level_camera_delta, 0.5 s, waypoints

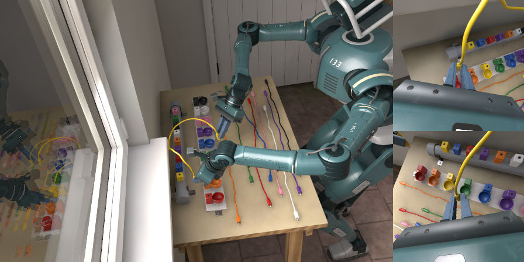R -34 1059 1143, -45 81 -37, -58 5 81, 11. L -117 1046 924, -51 81 30, 44 -6 90, 12. Base. Camera 1182, -8 67 74, 99 11 0

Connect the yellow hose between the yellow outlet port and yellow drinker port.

R467535446495502518489 L467516564503498518488
